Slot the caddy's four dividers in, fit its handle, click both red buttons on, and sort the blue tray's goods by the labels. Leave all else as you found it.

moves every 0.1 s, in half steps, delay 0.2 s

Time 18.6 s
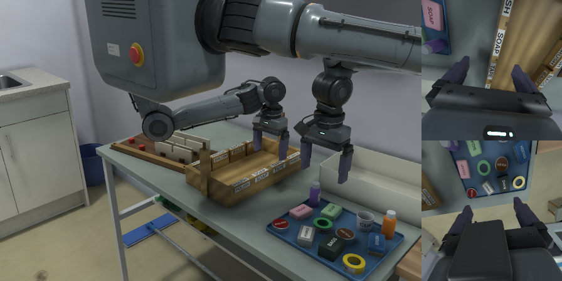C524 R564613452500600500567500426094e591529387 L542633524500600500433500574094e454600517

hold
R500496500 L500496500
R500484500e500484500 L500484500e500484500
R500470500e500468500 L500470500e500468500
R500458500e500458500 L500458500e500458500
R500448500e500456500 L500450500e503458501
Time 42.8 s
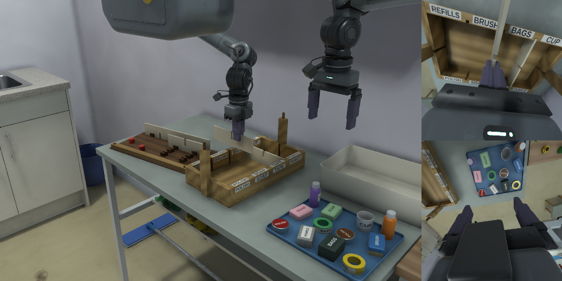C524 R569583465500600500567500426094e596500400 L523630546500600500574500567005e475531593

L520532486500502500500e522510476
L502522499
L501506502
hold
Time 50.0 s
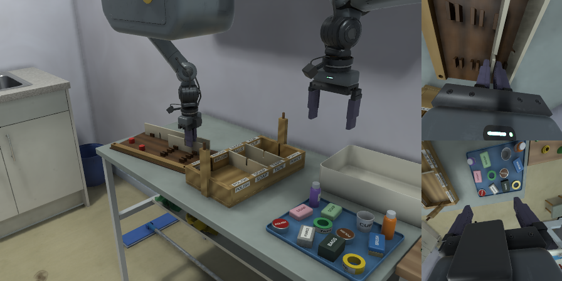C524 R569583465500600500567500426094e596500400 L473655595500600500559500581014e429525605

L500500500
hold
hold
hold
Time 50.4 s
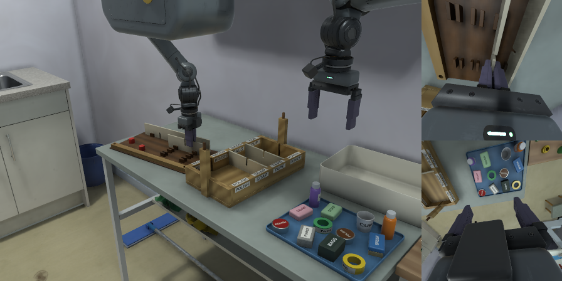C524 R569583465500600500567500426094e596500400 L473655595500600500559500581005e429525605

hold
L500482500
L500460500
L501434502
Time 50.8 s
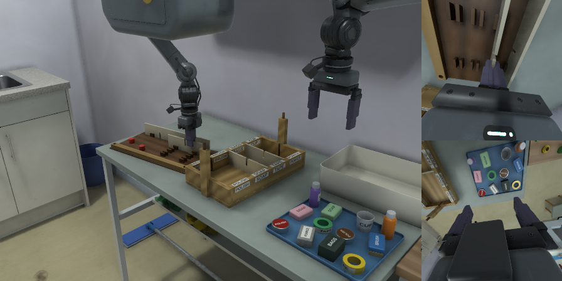C524 R569583465500600500567500426094e596500400 L474654595500600500559500581005e429524605

L501414497
L511410481498502501500
L523420460498504501500
L539452433500506500500e530492508
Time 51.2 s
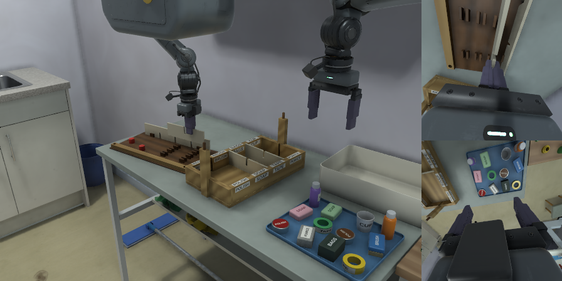C524 R569583465500600500567500426094e596500400 L474637593500600500559500581005e422515607

L550480413501508502500
L556496403501510502500
L557500400500510500500
L555500401500510500500
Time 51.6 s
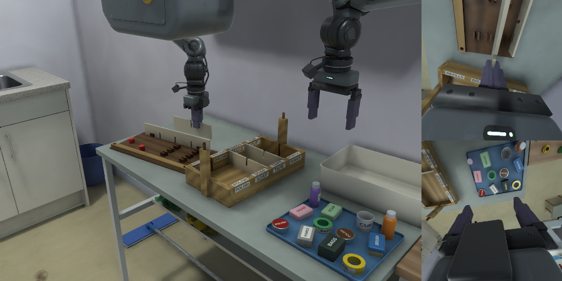C524 R569583465500600500567500426094e596500400 L485630576500600500564500577005e432517608

L556500403498510501500e592538479
L558500402498508501500e596536470
L557500405500508500500e597536461
L556502403500510500500e595536453
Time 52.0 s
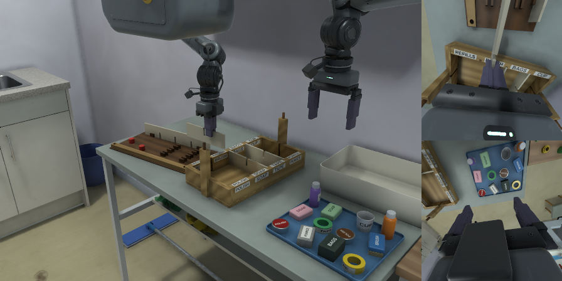C524 R569583465500600500567500426094e596500400 L497630555500600500569500572005e452526603

L554502404500510500500e594534447
L553504406500508500500
L549512415500508500500
L530524446
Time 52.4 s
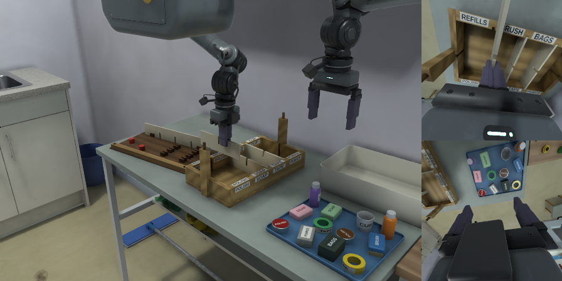C524 R569583465500600500567500426094e596500400 L509631534500600500574500567005e472534592

L512530479
L501522497
hold
hold
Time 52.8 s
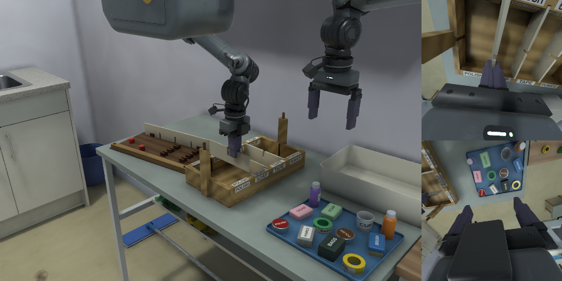C524 R569583465500600500567500426094e596500400 L513636526500600500575500566005e478538585

hold
hold
hold
hold
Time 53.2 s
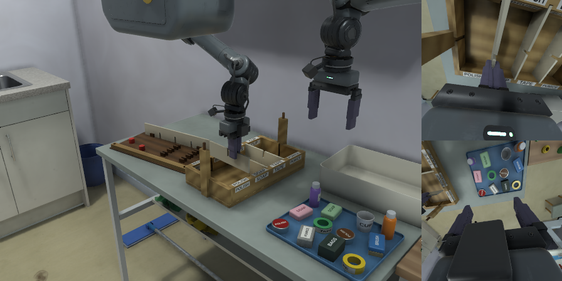C524 R569583465500600500567500426094e596500400 L513636526500600500575500566005e478538585

L501504502
L501510502
L501514502
L501514502
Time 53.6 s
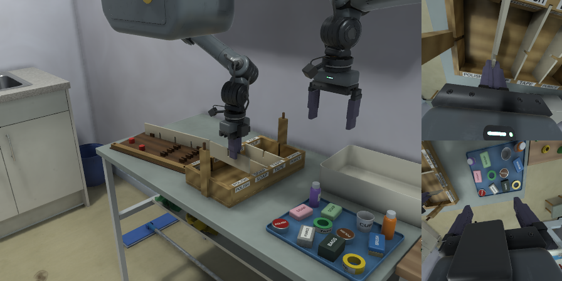C524 R569583465500600500567500426094e596500400 L514637527500600500575500566005e478538585

L500512500
L499510498
L500506500
hold
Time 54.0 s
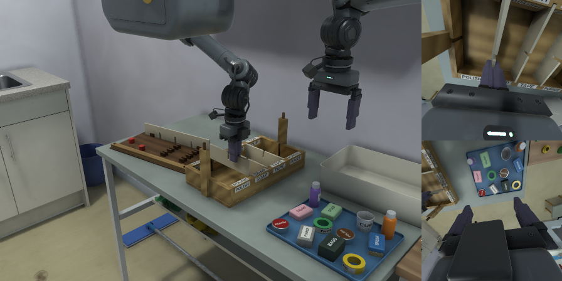C524 R569583465500600500567500426094e596500400 L514639527500600500575500566005e477539584

hold
L500518500502500499500
L500534500
L500548500
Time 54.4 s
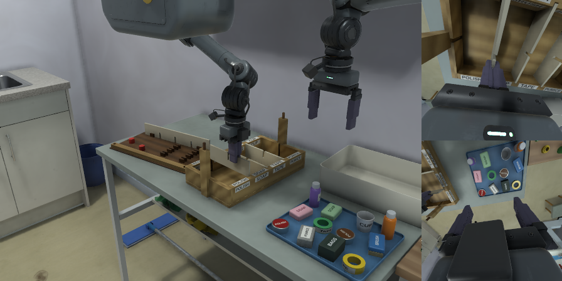C524 R569583465500600500567500426094e596500400 L514641527500600500575500566005e477540584

L501554502e499514485
L501548502
L501534502
L501518502
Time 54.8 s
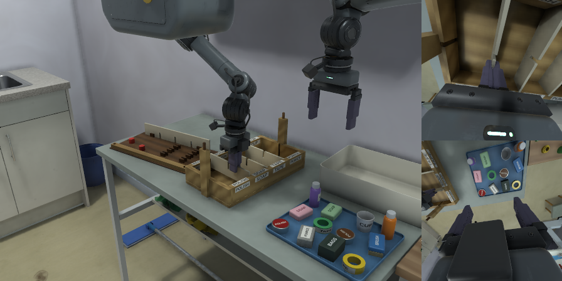C524 R569583465500600500567500426094e596500400 L514651527499600501575500566005e478543580

hold
hold
L501504502500500500510
hold
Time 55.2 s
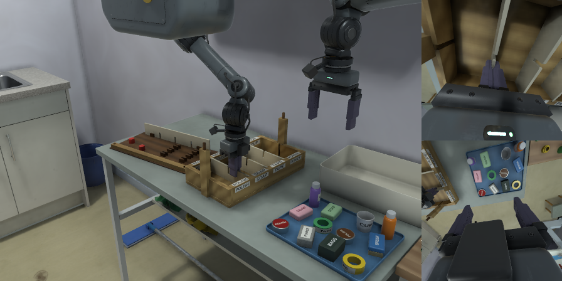C524 R569583465500600500567500426094e596500400 L514653527500600501575500566005e477544579

hold
L500502500
L499496498
L499482498
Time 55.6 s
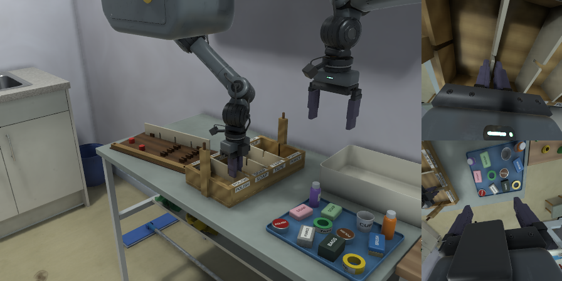C524 R569583465500600500567500426094e596500400 L514653527500600501575500566015e477544579

L499466503
L493446514
L487436533500498500500
L472450562500496500500
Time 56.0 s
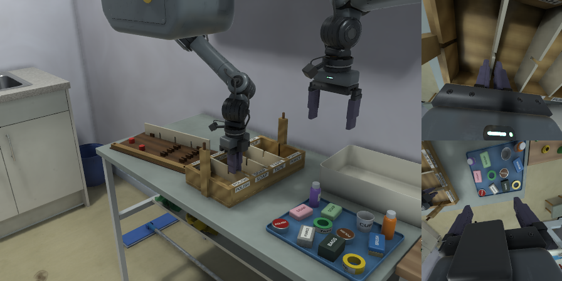C524 R569583465500600500567500426094e596500400 L513646528500600500575500566015e476541583

L460472585500494500521e442458565
L453482597500492500500e430456564
L456482598500492500500e423456558
L455482596498492501500e420456551
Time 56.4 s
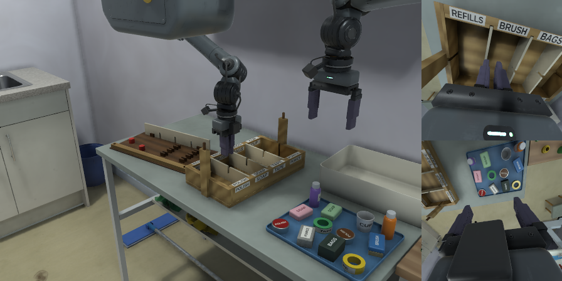C524 R569583465500600500567500426094e596500400 L505638545500600501572499569015e464533596

L453484597500492500500e420456542
L453484597500492500500
L455482596500492500500
L455482596500492500500
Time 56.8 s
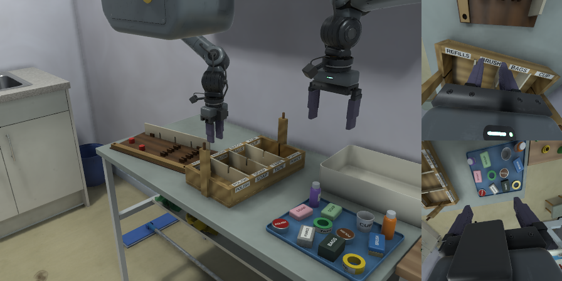C524 R569583465500600500567500426094e596500400 L495634566500600500568500573036e447523606

L455484596500494500500
L455482596500494500500
L456482596500492500500e442460507
L456484596500492500500e449462504
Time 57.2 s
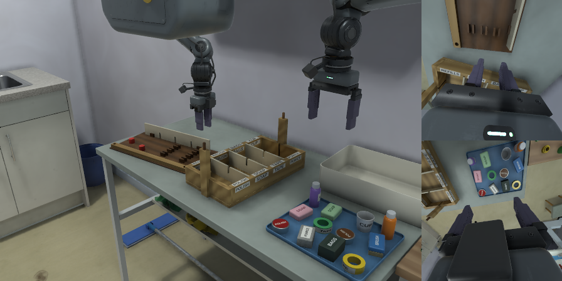C524 R569583465500600500567500426094e596500400 L485630587500600500564500577036e430515609

L460484589500492500500
L467488566
L478492543500498500500
L491496519
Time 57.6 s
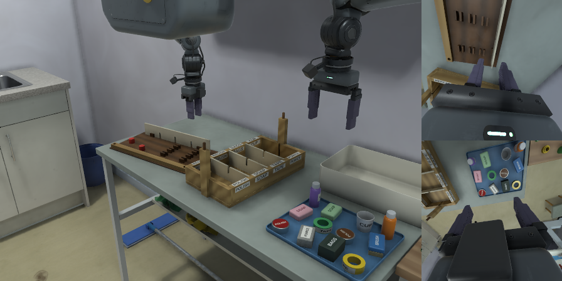C524 R569583465500600500567500426094e596500400 L476626606500600500560500580036e420508609

hold
hold
L500500500
hold
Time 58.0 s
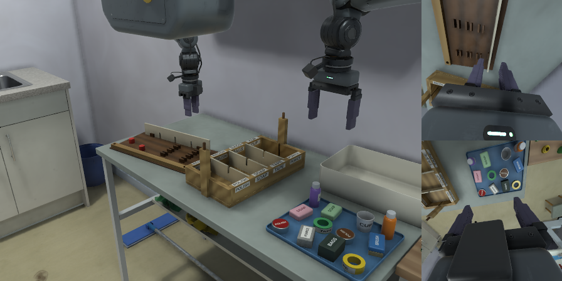C524 R569583465500600500567500426094e596500400 L475626608500600500559500580036e419507609

hold
hold
L490514507500498500480
L478530515
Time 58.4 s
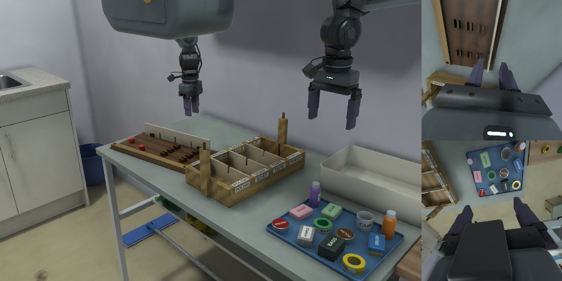C524 R569583465500600500567500426094e596500400 L475626608500600500560500580036e419507609

L463552524
L452570534
L447578538
L452578534
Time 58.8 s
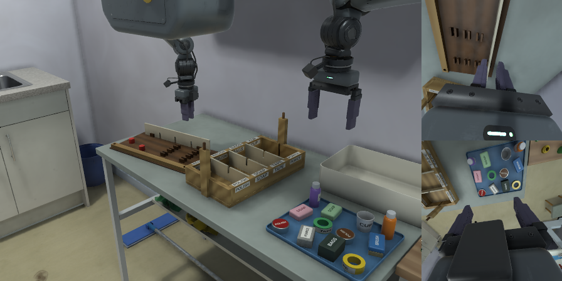C524 R569583465500600500567500426094e596500400 L468637613500600500559500581016e418511608

L470568521e522532494
L489556510
L499538503
L497522499
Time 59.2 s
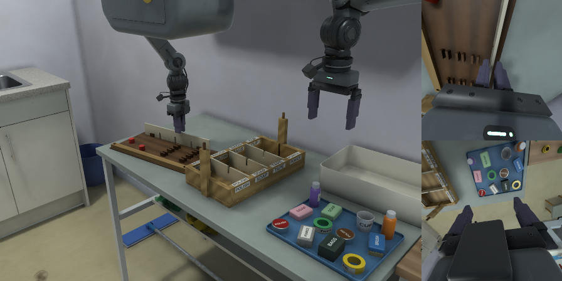C524 R569583465500600500567500426094e596500400 L461652618500600500559500581016e423519606

L498510501
hold
hold
L500498500500500500484
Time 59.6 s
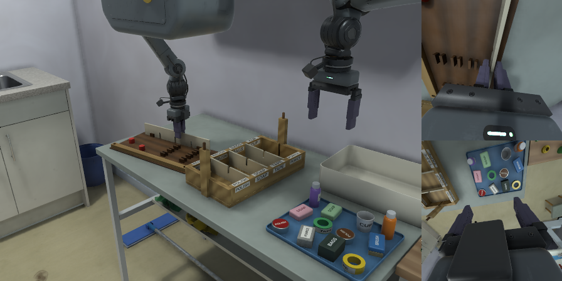C524 R569583465500600500567500426094e596500400 L461655618500600500559500581016e424521606

hold
L500500500
hold
hold
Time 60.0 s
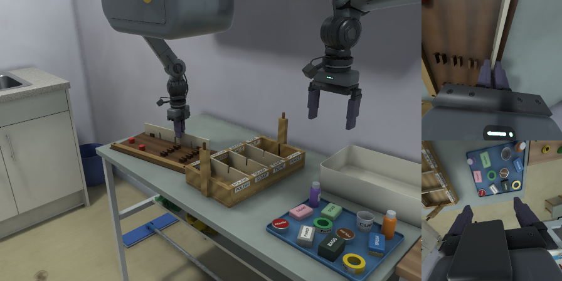C524 R569583465500600500567500426094e596500400 L461655618500600500559500581005e424521606

hold
hold
hold
L500486500
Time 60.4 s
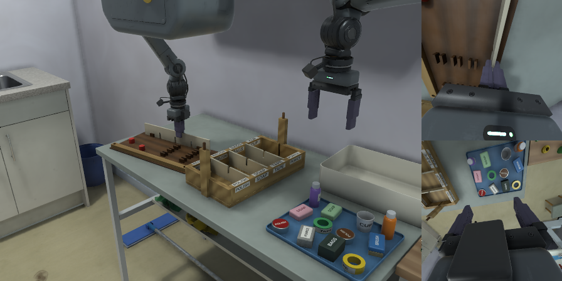C524 R569583465500600500567500426094e596500400 L460655618500600500559500581005e424521606

L500468500
L501444502
L504424498
L512412488500510500500
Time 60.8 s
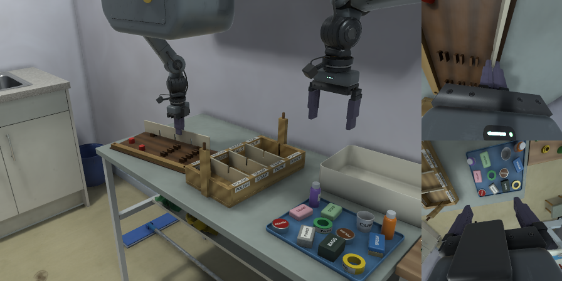C524 R569583465500600500567500426094e596500400 L460648618500600500559500581005e420516607

L521416470501526502500
L543446445500546500500e506476508
L559480424500562500500e536496512
L567498413500568500500e556512511
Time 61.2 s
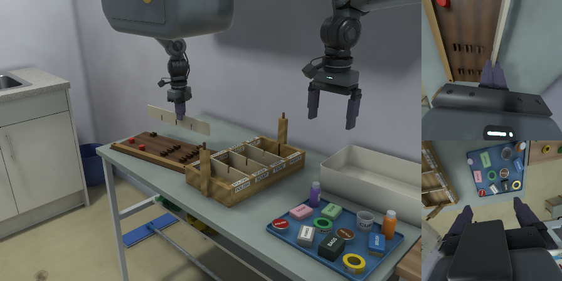C524 R569584465500600500567500426094e596500400 L466631612500600501573499568005e415507608

L567500411498570501500
L566500414498570501500
L566500414500568500500
L566500414500568500500
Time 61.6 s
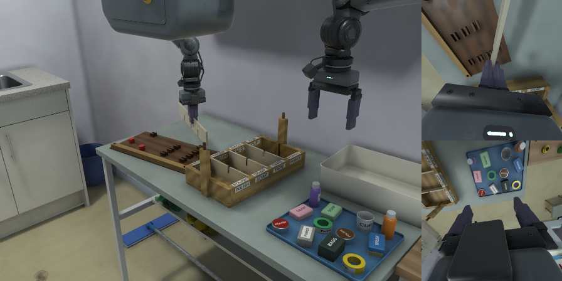C524 R569583465500600500567500426094e596500400 L480631593500600500598500521005e428511610

L566500414500570500500e595514495
L567500416500570500500
L567500416500568500500
L566500414500568500500
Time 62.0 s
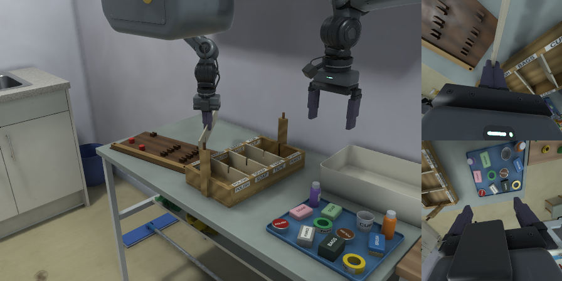C524 R569583465500600500567500426094e596500400 L495631574500600500595500469005e448514609

L565502417500564500500
L558508426500548500500e592514461
L550516437500530500500
L539518455500514500500
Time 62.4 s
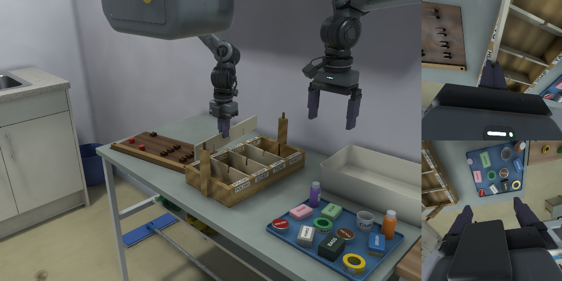C524 R569583465500600500567500426094e596500400 L509632556500600500571500430005e469518602

L526514470
L514508487
L503502496
hold
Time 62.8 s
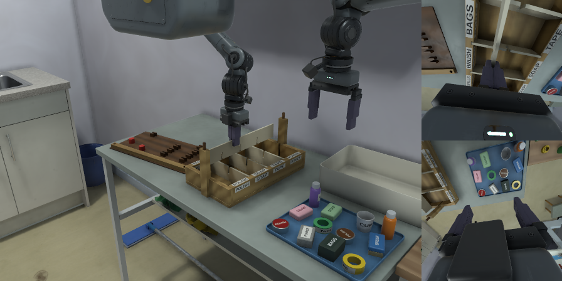C524 R569583465500600500567500426094e596500400 L515635549500600500566500425005e477522596

hold
hold
L500500500
hold
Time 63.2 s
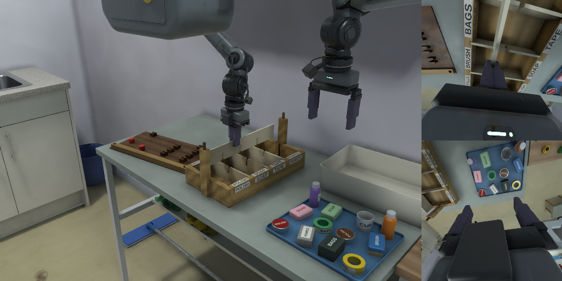C524 R569583465500600500567500426094e596500400 L515635549500600500566500425005e477522596

hold
L506502493500502500500
L511502486
L514502482
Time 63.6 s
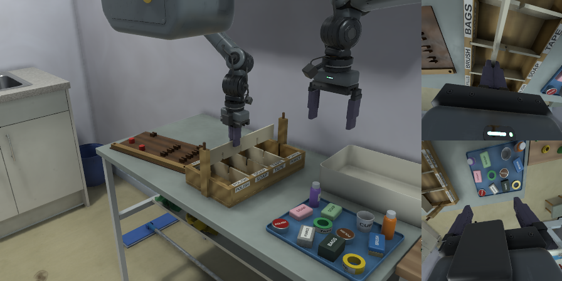C524 R569583465500600500567500426094e596500400 L515635549500600500566500425005e478522596

L516502482
L517502481
L519504480
L515508484
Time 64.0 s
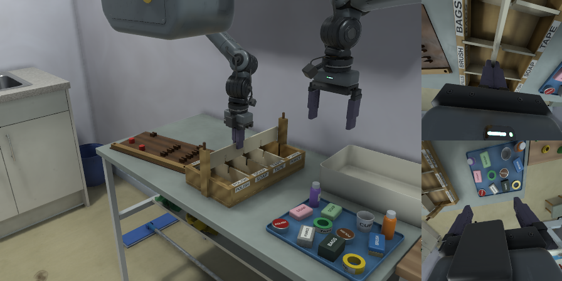C524 R569583465500600500567500426094e596500400 L519636545500600500566500425005e481524593

L508510489
L503508496
hold
hold
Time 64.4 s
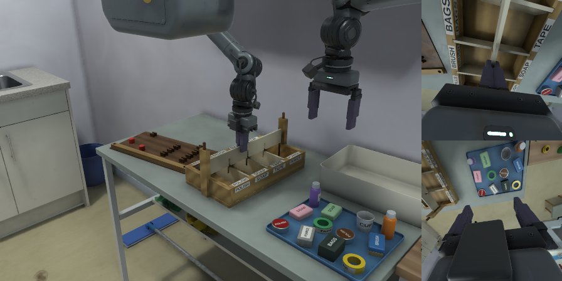C524 R569583465500600500567500426094e596500400 L521638542500600500566500425005e484525590

L500498500
hold
hold
L500504500
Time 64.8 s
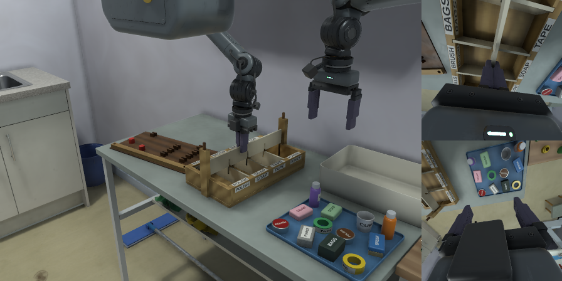C524 R569583465500600500567500426094e596500400 L521638542500600500566500425005e483525590

L500508500497502499500
L500508500
L499506503
hold
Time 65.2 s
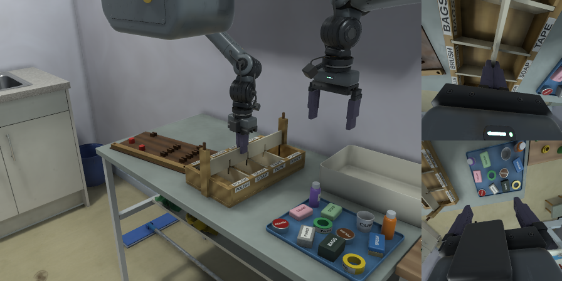C524 R569583465500600500567500426094e596500400 L521639542501600499565499424005e483526590

hold
hold
hold
hold
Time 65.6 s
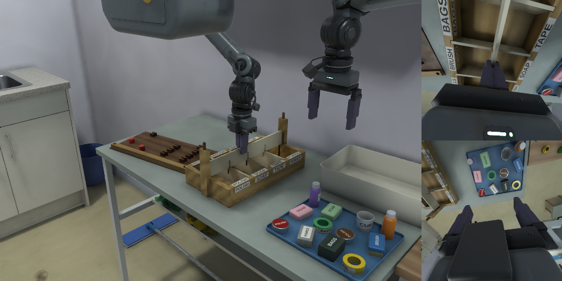C524 R569583465500600500567500426094e596500400 L521639542501600500565499424005e483526590

hold
L498498501
L497494499
L497498499
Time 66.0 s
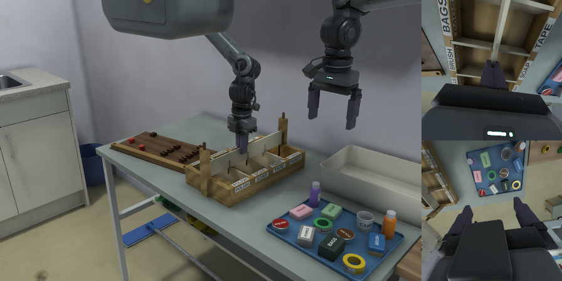C524 R569583465500600500567500426094e596500400 L521639542501600500565499424005e483526590

L498504501
L500506500
hold
hold
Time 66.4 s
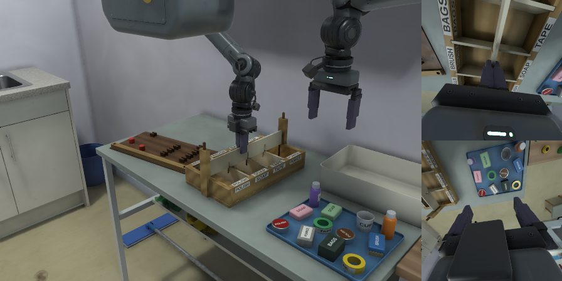C524 R569583465500600500567500426094e596500400 L521639542501600499565499424005e483526590

hold
hold
hold
L497498499
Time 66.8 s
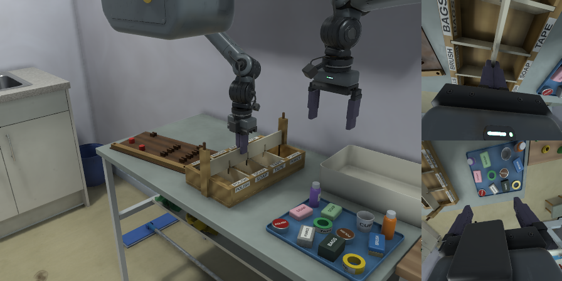C524 R569583465500600500567500426094e596500400 L521639542501600500565499424005e483526590

L496494497
L497498499499500503500
L497504499
L497506499
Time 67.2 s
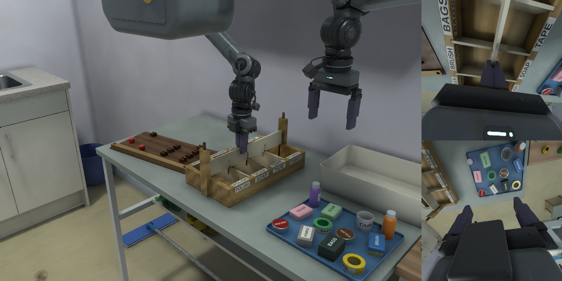C524 R569583465500600500567500426094e596500400 L521639542500600499565499424005e483526590

L497506499
hold
hold
hold
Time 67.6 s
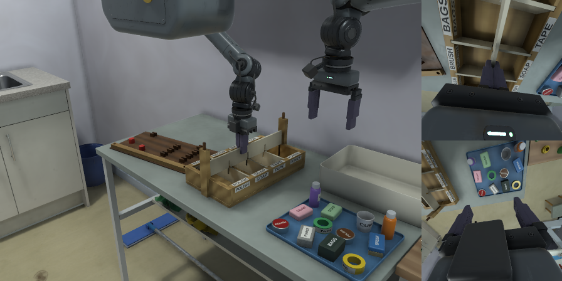C524 R569583465500600500567500426094e596500400 L521639542501600500565499424005e483526590

hold
hold
L497498499
L497492499
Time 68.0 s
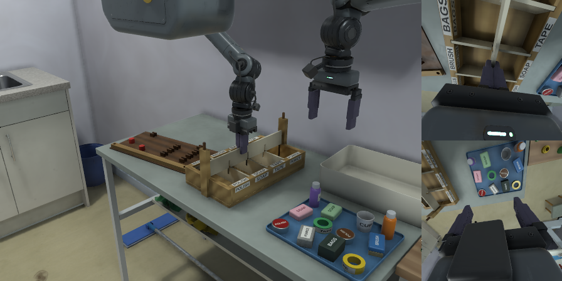C524 R569583465500600500567500426094e596500400 L521639542501600500565499424005e483526590

L497484499
L497482499
hold
L499496498
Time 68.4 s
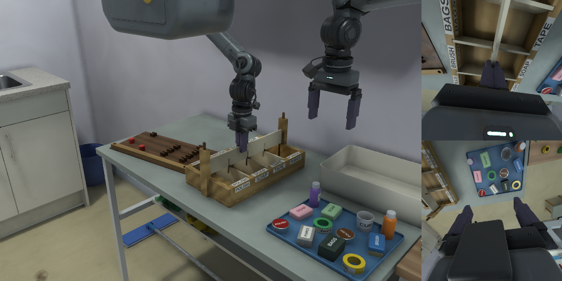C524 R569583465500600500567500426094e596500400 L521637542500600499565499424005e483525591

hold
hold
L500502500500498500500
L500504500
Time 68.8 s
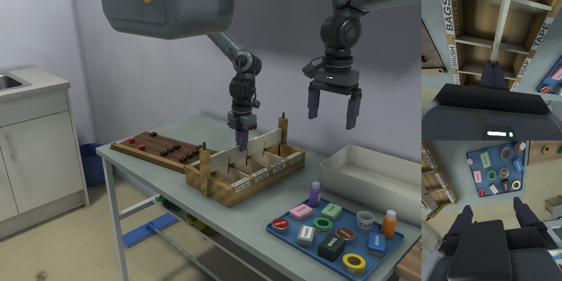C524 R569583465500600500567500426094e596500400 L521636542500600499565500424005e483525591

L499508498
L500510500
L500508500
hold
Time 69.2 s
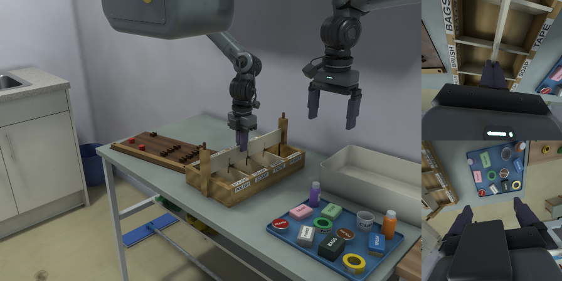C524 R569583465500600500567500426094e596500400 L521637542500600499566500425005e483525591

hold
L498508501
L498512501
L498516501
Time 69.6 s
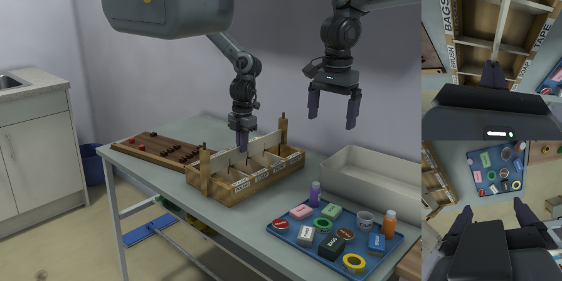C524 R569583465500600500567500426094e596500400 L521638542500600499566500425005e483526590

L498516501
hold
hold
hold
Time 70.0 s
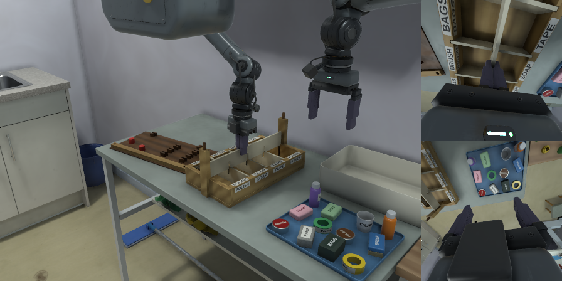C524 R569583465500600500567500426094e596500400 L521640542500600500566500425005e483527590

L500518500
L500534500
L498548501e507522481
L498552501
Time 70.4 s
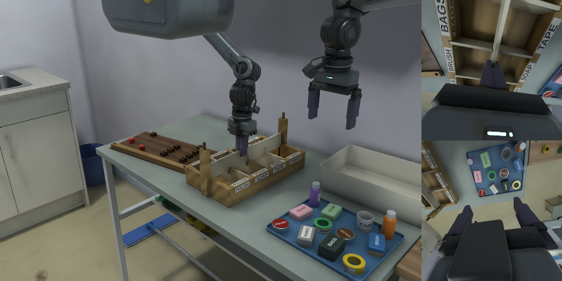C524 R569583465500600500567500426094e596500400 L521644542500600500566500425005e483529588

L498544501
L498532501
hold
L500508500
